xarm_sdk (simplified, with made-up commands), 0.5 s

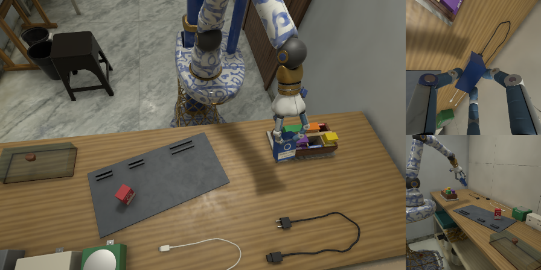R 552 173 1039, 52 12 -85, 85 7 53, 39, tips 0 -31 147, 23 13 146, -22 13 145. Base. Camera 838 -167 1610, -49 12 -87, 14 99 6
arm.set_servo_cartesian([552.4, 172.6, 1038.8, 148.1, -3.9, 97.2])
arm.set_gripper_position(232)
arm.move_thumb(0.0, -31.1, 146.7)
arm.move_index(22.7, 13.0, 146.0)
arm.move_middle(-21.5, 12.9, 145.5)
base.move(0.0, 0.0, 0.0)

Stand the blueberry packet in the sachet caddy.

arm.set_servo_cartesian([525.3, 283.7, 1025.6, 165.4, -3.0, 93.6])
arm.set_gripper_position(142)
arm.move_thumb(0.0, -22.6, 144.5)
arm.move_index(22.5, 8.9, 145.4)
arm.move_middle(-20.7, 7.0, 144.1)
base.move(0.0, -0.1, 0.0)
